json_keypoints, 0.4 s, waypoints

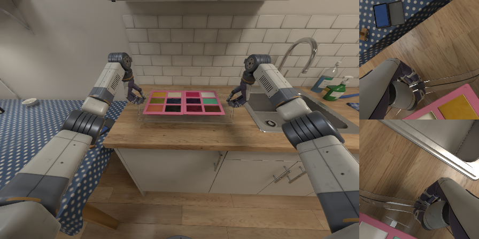R 732 -242 239, 14 67 -73, 1 -74 -67, 0, tips 14 44 121, 18 59 124, 3 57 124, -13 57 121, -29 65 109. L 733 246 237, 13 -66 -74, 0 -74 67, 0, tips 16 -44 122, 20 -58 125, 5 -57 124, -12 -57 122, -28 -64 109. Base. Head 3 41. Camera 138 4 608, 75 4 -66, 5 -100 0
{"right": {"points": [715.2, -322.5, 326.7, 732.3, -235.1, 245.6, 732.4, -249.9, 232.2], "thumb": [14.1, 44.1, 121.4], "index": [18.1, 59.2, 124.4], "middle": [3.3, 57.2, 123.5], "ring": [-12.5, 57.1, 121.5], "little": [-29.2, 64.5, 109.1]}, "left": {"points": [716.7, 325.3, 325.7, 732.7, 238.2, 244.1, 732.8, 253.0, 230.7], "thumb": [15.8, -44.2, 121.5], "index": [19.7, -58.4, 124.6], "middle": [4.7, -56.8, 123.5], "ring": [-12.3, -57.0, 121.5], "little": [-27.7, -64.4, 109.2]}, "base": [0.0, 0.0, 0.000], "head": [0.052, 0.721]}

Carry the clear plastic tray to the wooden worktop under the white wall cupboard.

{"right": {"points": [715.6, -322.7, 296.9, 730.8, -235.1, 215.7, 731.2, -250.0, 202.3], "thumb": [17.1, 70.0, 107.9], "index": [20.1, 35.2, 113.3], "middle": [4.3, 47.7, 118.6], "ring": [-11.5, 49.8, 118.3], "little": [-28.0, 60.3, 108.3]}, "left": {"points": [705.5, 326.6, 296.6, 722.6, 240.0, 214.6, 722.3, 254.9, 201.3], "thumb": [21.6, -74.0, 103.7], "index": [19.9, -35.3, 113.8], "middle": [4.9, -46.2, 118.0], "ring": [-11.6, -51.4, 119.3], "little": [-26.4, -59.5, 108.3]}, "base": [0.0, -0.2, 0.000], "head": [0.050, 0.721]}
